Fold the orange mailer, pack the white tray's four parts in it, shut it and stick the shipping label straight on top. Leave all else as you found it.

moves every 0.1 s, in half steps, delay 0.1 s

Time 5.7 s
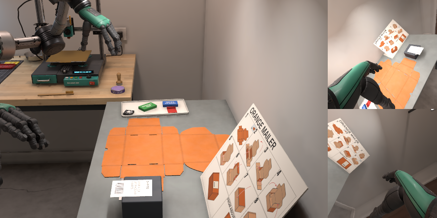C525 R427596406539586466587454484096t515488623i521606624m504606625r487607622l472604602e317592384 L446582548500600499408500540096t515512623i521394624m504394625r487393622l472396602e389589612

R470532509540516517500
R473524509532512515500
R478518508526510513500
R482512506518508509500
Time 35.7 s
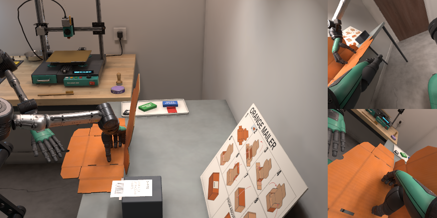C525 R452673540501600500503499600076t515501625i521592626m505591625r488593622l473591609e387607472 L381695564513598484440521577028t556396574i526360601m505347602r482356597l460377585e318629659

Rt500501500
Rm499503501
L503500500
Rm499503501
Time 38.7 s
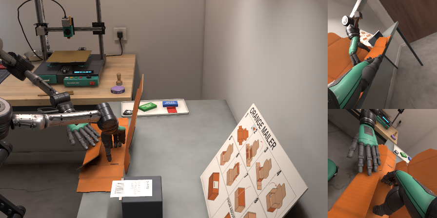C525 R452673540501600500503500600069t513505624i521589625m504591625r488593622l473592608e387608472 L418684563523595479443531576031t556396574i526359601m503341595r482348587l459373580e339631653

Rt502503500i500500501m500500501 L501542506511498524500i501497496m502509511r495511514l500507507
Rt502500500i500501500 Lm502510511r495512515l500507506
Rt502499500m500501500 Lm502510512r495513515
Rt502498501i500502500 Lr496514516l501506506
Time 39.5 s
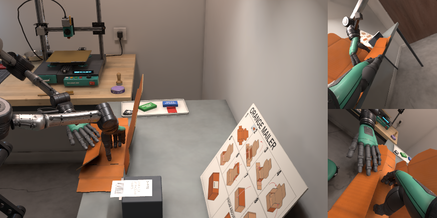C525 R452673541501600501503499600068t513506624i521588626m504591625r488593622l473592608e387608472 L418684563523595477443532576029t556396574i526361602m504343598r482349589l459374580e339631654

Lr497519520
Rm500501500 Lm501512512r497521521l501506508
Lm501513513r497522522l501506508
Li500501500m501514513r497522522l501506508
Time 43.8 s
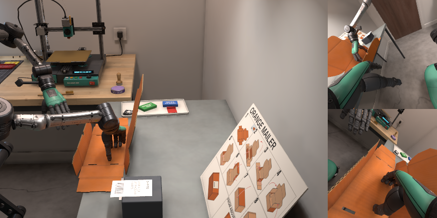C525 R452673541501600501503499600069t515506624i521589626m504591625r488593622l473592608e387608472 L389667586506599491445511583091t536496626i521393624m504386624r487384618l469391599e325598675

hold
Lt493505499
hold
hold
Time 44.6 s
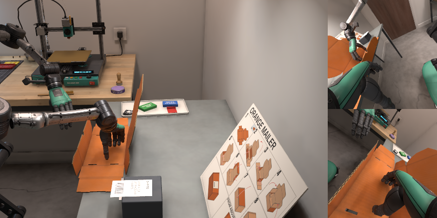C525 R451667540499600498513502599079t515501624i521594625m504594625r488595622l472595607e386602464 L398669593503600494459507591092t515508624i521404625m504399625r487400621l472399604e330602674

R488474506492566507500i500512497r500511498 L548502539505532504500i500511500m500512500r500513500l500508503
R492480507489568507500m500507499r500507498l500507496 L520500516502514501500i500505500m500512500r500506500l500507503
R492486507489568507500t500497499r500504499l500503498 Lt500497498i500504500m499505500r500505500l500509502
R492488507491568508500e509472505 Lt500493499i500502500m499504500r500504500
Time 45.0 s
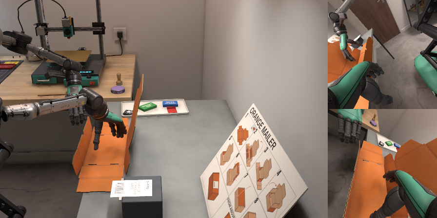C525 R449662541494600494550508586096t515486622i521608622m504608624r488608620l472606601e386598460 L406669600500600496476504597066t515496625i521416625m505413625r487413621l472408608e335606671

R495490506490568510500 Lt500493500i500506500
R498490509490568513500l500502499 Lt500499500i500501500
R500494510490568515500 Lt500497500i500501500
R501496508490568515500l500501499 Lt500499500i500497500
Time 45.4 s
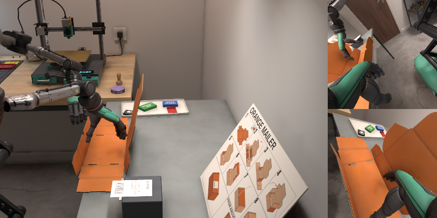C525 R447659542482598493586519548096t515485621i521609622m504609624r488610620l472608600e389593465 L406669600501600497476503597057t515490624i521420625m504417625r487417621l472415609e335606671

R504504511491564518500l500499500 Li500498500
R504518511493558522500e519502553
R499536507495540516500e512510540
R493550502e502518520
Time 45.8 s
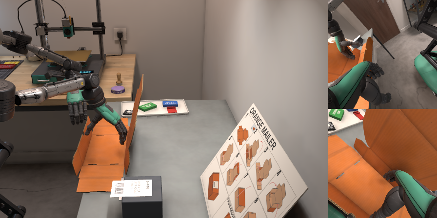C525 R447661545467594498594533506096t515485621i521609622m504609624r488610620l472607600e392594474 L406669600501600497476503597056t515489624i521418625m504417625r487417621l472415609e335606671

R487550500e495520503
R487540500
R492524501
R493518499
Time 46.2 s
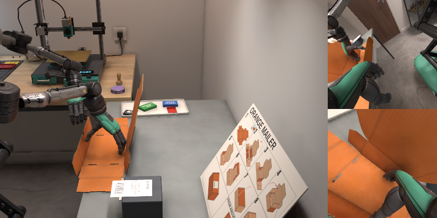C525 R446669545467594499594533503096t515485621i521609622m504609623r488610620l472607600e392596475 L406669600501600497476504597056t515489624i521418625m504417625r487417621l472415609e335606671

hold
hold
L538502494500504500500
Rm501501501 L571502488500506500500
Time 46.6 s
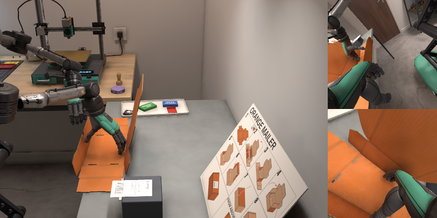C525 R446669545469595499595531503096t515485621i521609622m503609623r488610620l472607600e391597475 L406669600501600497476503597056t515489624i521418625m504417625r487417621l472415609e336608670

L592502484500506500500
L591502483500504500500
Rt500501500i500501499m501502500 L587502475
Rt500505501i500499500m501501500 L580500464e570518448
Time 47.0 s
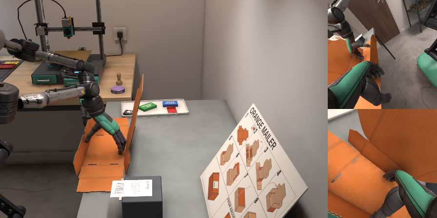C525 R446669545469595499595531503096t515485621i521609622m504608623r488610620l472607600e391597475 L424669597501600496480504598056t515489624i521418625m504417625r488418621l472415609e350616660

Rt500510503i500496502m501500501 L565500444503500500500e566512446
Rt500515504i500493503m501497502 L549500429504502501500e559510445
Rt500516503i500492503m501496502 L521502422505506504500
Rt500510501i500495501 L496502428504510508500
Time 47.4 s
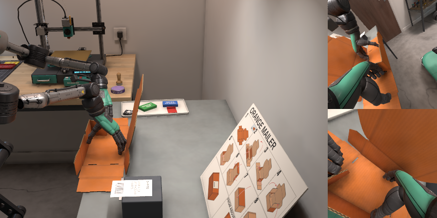C525 R446669545469595499595531502093t515498625i521604624m504608623r488610620l472607600e391597475 L436670585500600498481502598056t515489624i521418625m504417625r487418621l472415609e363619649

Rt500484496i500507498m500502501 L476502440503510512500
L469502452500510516500
Ri500506498m500503502 L477502471498506512500
Li500499500
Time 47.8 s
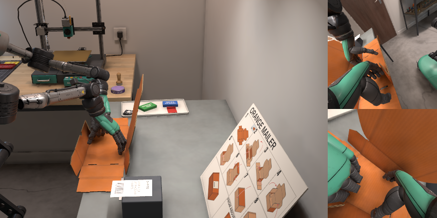C525 R446669545469595499595531503096t515490623i521608623m503608623r488610620l472607600e391597475 L432670574492600500487499599056t515489624i521418625m504417625r487418621l472415609e366620644

Rm501503502
hold
Li501498500
L505500507501500498500
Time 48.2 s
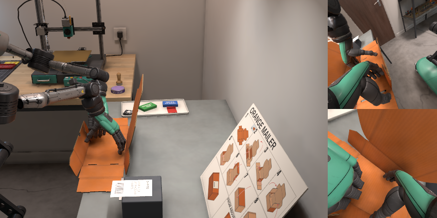C525 R446669545469595499595531502096t515485621i521609623m503608624r488610620l472607600e391597474 L430670573490599499488500599056t515489624i521419625m504417625r487418621l472415609e366620643

Rm502504500 L522498533500494490500i501497500
L540496565502488481500
L541494602498480483500
L535492623495474491500i500501500
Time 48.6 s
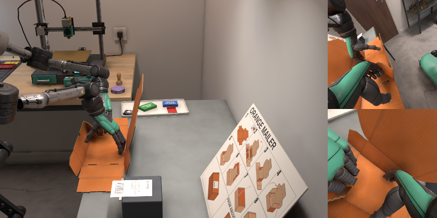C525 R446669545469595499595531502096t515485621i521609623m504609624r488610620l472607600e391597474 L436669585499600499481501598057t515489624i521416625m504417625r487418621l472415609e362618649

L546492629494462495500e465480547
L566492616493456497500e486480527
Rm501504500 L597494587493456497500
L618500554494462498500
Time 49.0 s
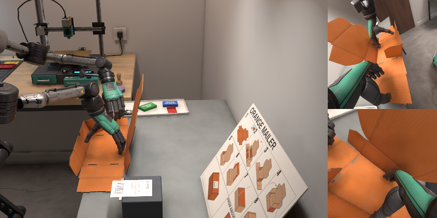C525 R445669545469595498595531502096t515485621i521609623m504609624r488610620l472607600e391597474 L449667608503600494454507589056t515489624i521417625m504417625r487418621l472415609e359615654

L625506510495472496500
L613510477497482498500
L555512447
Rm502505501 L493512435501502498500
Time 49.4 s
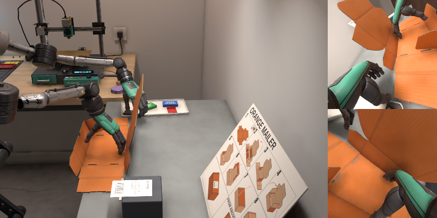C525 R446669545469595499595531502096t515485621i521609623m504608624r488610620l472607600e391597474 L470669606505599491442510581056t515489624i521417625m504417625r487418621l472415609e373614640

L442510451502506497500
L420504472501508498500
Rm501506500 L415502475503514502500i500501500e449506554
L423502462506524505500
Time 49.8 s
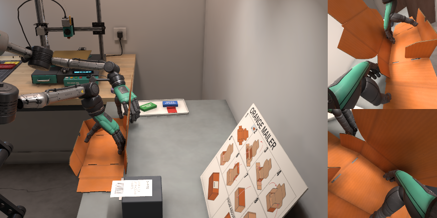C525 R445669545469595499595531502096t515485621i521609623m504609624r488610620l472607600e391597474 L457669599506599492445510583057t515489624i521417625m504417625r487418621l472415609e366618646

L444502442506542505500
L467502430506556505500
L494500424505558504500
Rm502505499 L513500426506552502500m501500500
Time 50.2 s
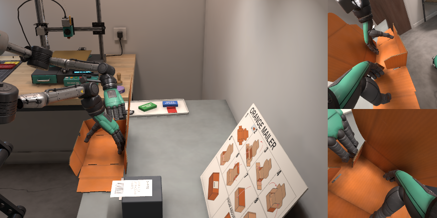C525 R445669545469595499595531502096t515485621i521609623m504609624r488610620l472607600e391597474 L447670586501600496477504597056t515489624i521418625m503418625r487418621l472415609e367618644

L524500432506538502500
Rm502506499 L525500443507524501500
L517500465504512501500
Ll500499500
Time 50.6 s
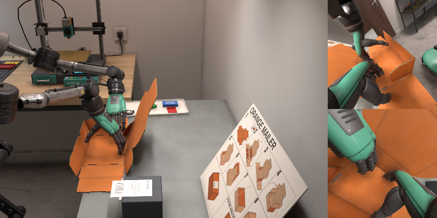C525 R446669545469595499595531502096t515485621i521609623m504609624r488610620l472607600e391597474 L450670575500600500496500600056t515489624i521418625m504417625r487418621l472416609e376616633

hold
Rm501506500
hold
hold
Ll500500499
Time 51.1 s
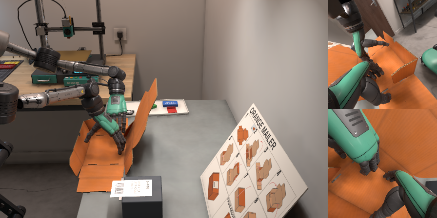C525 R445669545469595499595531502096t515485621i521609623m504609624r488610620l472607600e391597474 L450669574500600500497500600056t515489624i521418625m504417625r487418621l473415609e377615631

L504504501
hold
Rm501506500 Ll499500500
Ll499501500
hold
Rt500505502i500495502m500497502r500496502l500496503 L497500520500494500500l499501501
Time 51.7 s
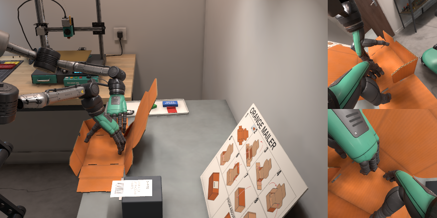C525 R445669545469595499595531502096t515485621i521609623m504609624r488610620l472607600e391597474 L451670574500600500497500600056t515489624i521418625m504417625r487418621l473416608e377616630

Rt500510503i500490503m500490502r500490502l500492505 L484500556497482500500l499500501
Rt500510503i500490503m500489502r500489501l500492505 L474498594496466499500l499501501e435508597
Rt500507501i500492501m500490501r500489500 L473490614494450498500l499500500e417500610
R490514500501500508500i500495500m500492502r500495500l500497502 L463486601492438494500l500499500
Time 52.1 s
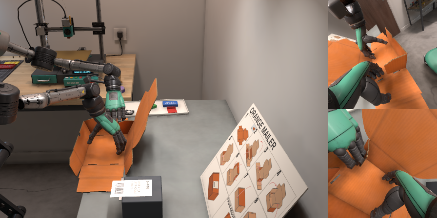C525 R446669545469595499595531503093t515494624i521599626m504605624r488599621l472599605e392597475 L447669587501600498481502598056t515489624i521418625m504417625r487418621l472416610e370617641

Rt500504500i500496500m500492502r500495500l500499501 L444488563490430490500
R492502501t500505500i500497500m500492501l501498501 L429492528490426487500
R493486509500500503500m500493501l501497501 L424492511488428486500
R498476516501500496500m500499501 L427492505488432486500e401474554
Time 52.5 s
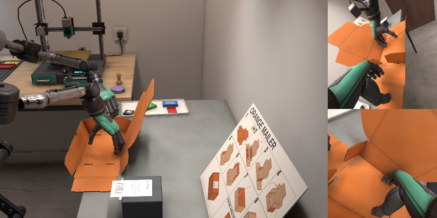C525 R445669545467595499594533502079t515500624i521593626m504595625r488593621l472597606e391597475 L436667599511599494437512577056t515489624i521418625m504417625r487418621l472415609e348615662

R504484514501500483500m500498500l500498501 L428492504487434487500e410486533
R505502507500500472500 L431494504488434486500
R506512502502500466500 L433498503489434481500
R506518499502500466500 L433508503489436478500
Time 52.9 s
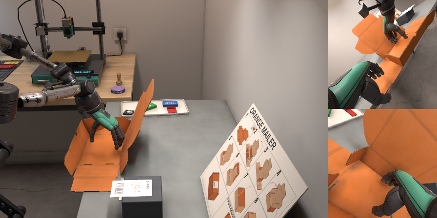C525 R446667548481598499598519502077t515501624i521592626m504593625r488593621l472594607e391596474 L421665600524597493412524540056t515489624i521418625m504417625r487418621l472415609e329611670

R504520498501500473500 L446526503490444471500
R502524501501500483500 L462546503493454464500
R502526501500500490500 L470562502497460459500
R500528500499500494500e499508504 L478572503499466456500
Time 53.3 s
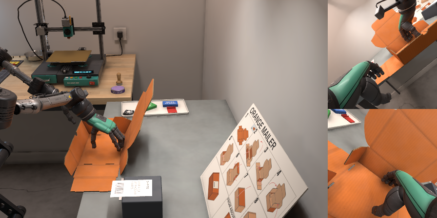C525 R448672548499600500600501502076t515501624i521592626m504592625r488593621l472594607e390600472 L412672601549587500413549502056t515489624i521418625m504417625r487417621l472415609e305627659

R501524498 L486578502502472456500e425574392
R498524499 L495582496502478458500e476556417
R498526499m501501501 L519576495503484461500e522548441
L545564498503490467500e549546452
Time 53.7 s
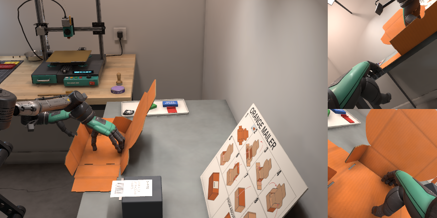C525 R448673548501600500600499502076t515501624i521592626m504591624r488593621l472594607e390600472 L410685601569572509429569490056t515489624i521418625m504417625r487417621l472415609e296637644

Rm501502502 L562534499503496480500e553536466
Rt500501501 L567502500e543524478
R497526498t500502501 L548464497
Rm501504502 L524436496499500504500
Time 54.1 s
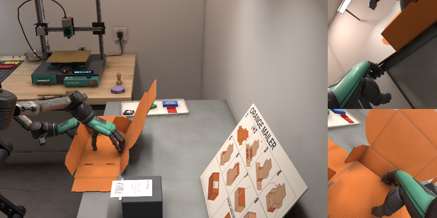C525 R449673548501600500600499502076t516500624i521592626m504590625r488593621l472594607e390600472 L423689601577563513438578490055t515489624i521418625m504419625r487417621l472415609e306645636

L514420488498500512500m500499500
Rt499502500m501504501 L515418484497500520500
Rm501504501 L517418475496500527500i500498500e506500499
Rt498501500 L516420467495504535500i500497500e531500509
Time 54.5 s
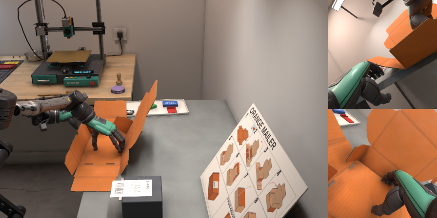C525 R449673548501600500600499502075t517502625i521592626m504592625r488593621l472594607e390600472 L424675598571569512432572488055t515489624i521420625m504418625r487417621l472415609e303645636

L518422461493510543500e559500522
Rt496499500 L517426457494516549500i500497500e584498526
Rm502502502 L517432457499530553500
Rt496499500 L517440463502544555500
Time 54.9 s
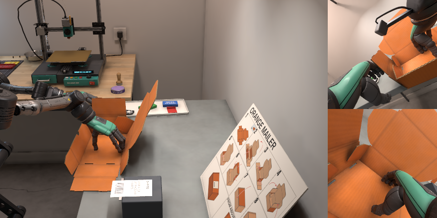C525 R449673548501600500600499502075t517503625i521592626m503593625r488593621l472594607e390600472 L426660591549587505413549492056t515489624i521417625m504418625r487417621l472415609e314645639

Rt495499500 L522452476506558551500
Rt495499499 L524464489508566542500
Rt494498499 L528474500507572533500
L532480505504574527500i501500500
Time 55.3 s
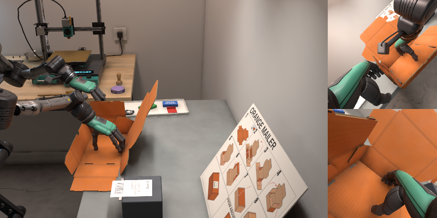C525 R449673548502600500600498501075t516502624i521592626m503592625r488593621l472594607e390600472 L429651586516599496409516538056t515489624i521417625m504418625r487417621l472415609e339633650

L537486512502576517500i501501500
Rt495499500m503503501 L540492517501576508500
L535500543498562503500
L525508574496544499500
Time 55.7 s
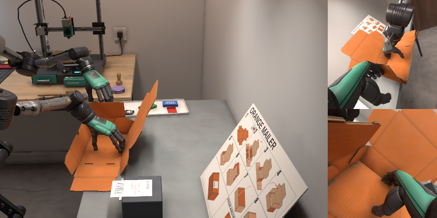C525 R449673548502600500600498501076t516502624i521592626m504592625r488593621l472594607e390600472 L436649590506600493437509578056t515489624i522418625m504418625r487417621l472415609e350625653

L517516598491526495500
L509522604489514494500
Rt494499499 L504534598491506495500i499500500
R494524498 L501546588495502496500
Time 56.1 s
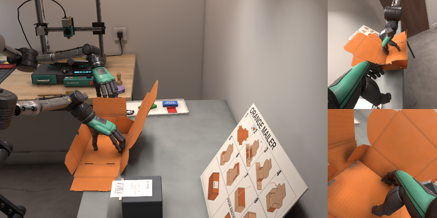C525 R449673548501600500600499501076t515502624i521592626m505594625r488593621l472594607e390600472 L438652608508599487448515584056t515489624i522418625m504418625r487417621l472415609e346623657

R494506495 L501558582497500498500
R494484495 L501560575
R497478498500498503500t501500500m500498501 L501542550
Rt504500501m498497500 L499516520
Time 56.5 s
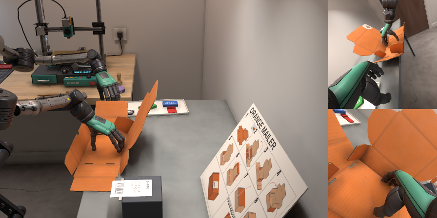C525 R448671548500600500600500502078t510501624i521592626m506595626r488593621l472594607e390599471 L438664625509598485448518584056t515489624i521418625m504418625r487417621l472415609e341624659

Rt504500501m498497499
R501498498
hold
Rt501501500 L500502500
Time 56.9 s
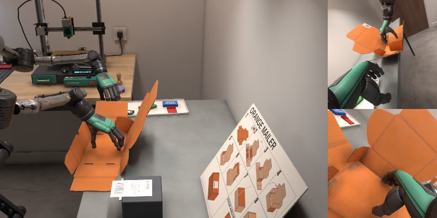C525 R448670547500600500600500503076t514501625i521592626m504592625r488593621l472594607e390598471 L438664625509598485448518584056t515489624i521418625m504418625r487417621l472415609e340623659

hold
R500500500
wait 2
R496448499t500504500i500496500m500495500r500494500l500496502e503472490 L448490504500506500500
R490396497t500510500i500490500m500489500r500489500l500490502e503450477 L398482506500508500500
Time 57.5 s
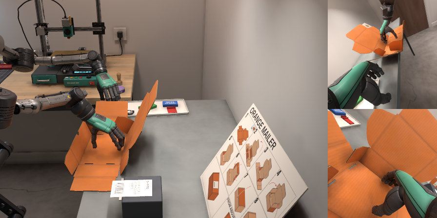C525 R448670547500600500600500503075t515502625i521592626m504592625r488592621l472594608e390597470 L437664625509598485448518584056t515489624i521418625m504418625r487417621l472415609e338623661

R491362493499502494500t500511500i500489500m500488500r500488500l500489501e501438470 L373486483503504502500
R490366487499506492500t500511500i500489500m500488500r500488500l500489500e498444473 L378498451505496504500e399462534
R502368484499506492500t500510500i500490500m500495500r500495500l500496500e496444479 L393510422505490504500e417468521
R517372482499506492500t500503500i500495500m500495500r500495500l500495500e497446488 L411516406506488505500e438480510
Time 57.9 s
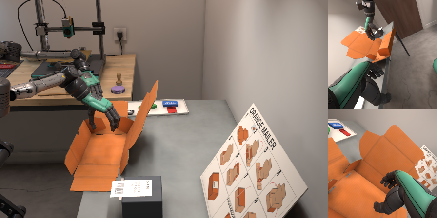C525 R446644546504600500600496500048t515515625i521579626m504577625r488577621l473580609e390585465 L413662620508599487449515585056t515489624i521418625m504418625r487417621l472415609e317615669

R542384485499504494500t500503500i500496500e502452501 L433520388506486505500e473500499
R570398489499504494500m500499500e508458516 L455518377505486504500e501530483
R597418493498502496500t501511498i500493499m500498499e514466537 L473518371500486503500e518566461
R612434495497502498500t500502500i500499500m499499500e517474552 L484516369500486503500e527590437
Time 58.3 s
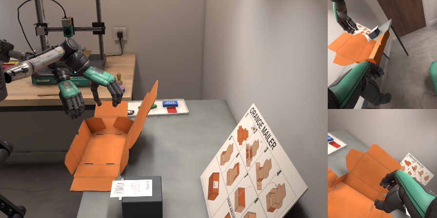C525 R454623543508600500600492497041t515518625i521573626m505574625r488574621l473576609e390578465 L401665600507599492442511580056t515489624i521418625m504418625r487417621l472415609e314616668

R619444495497500498500i500502500e520480565 L488516368502486501500e531600417
R621446496497500498500i500503500e520482577 L489514366504486501500e531596404
R618462497e519488589 L488514368504488501500e530586396
R608478496498500496500 L489512373502488501500e528572392
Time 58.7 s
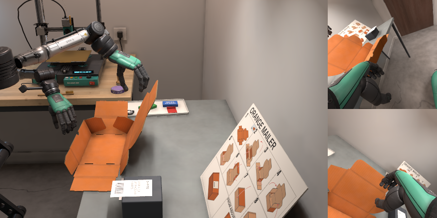C525 R481609542509600497600491497037t515521625i521573625m504574625r488574621l473576609e395572483 L397669570505600494433508574056t515489624i521418625m504418625r487417621l472415609e322640647

R574522497 L499512389502490501500
R537564499 L514510406500492500500
R504584498 L532504431501496498500
R486578499 L542502454
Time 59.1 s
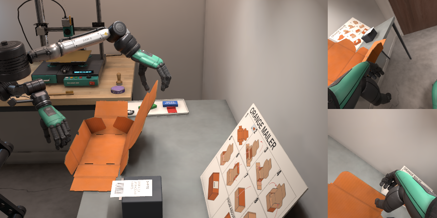C525 R493616542509599496600490497038t515521625i521573625m504573625r488574621l473576609e396577492 L398671548505600495428507569056t515489624i521418625m504418625r487417621l472415609e329649628

R482548501 L532498479
R490520503 L512498494
hold
L499500502
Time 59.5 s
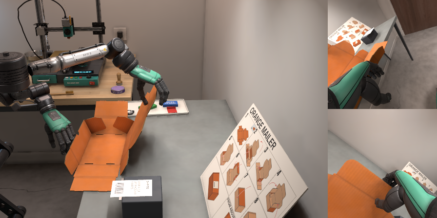C525 R491624542510599496599489497038t515521625i521573625m504573625r488574621l473576609e396580489 L404671544505600495428507569056t515489624i521418625m504418625r487417621l472415609e332649625

hold
hold
R500500497
L497498500
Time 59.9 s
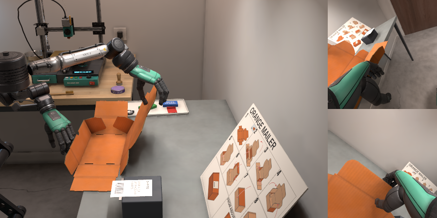C525 R491624542510599496599490497038t515521625i521573625m504573625r488574621l473576609e396580489 L404671544505600495428507569056t515489624i521418625m504418625r487417621l472415609e332649625

L497498500
hold
hold
Rt500506500i500496500m500495500r500495500l500495500
hold
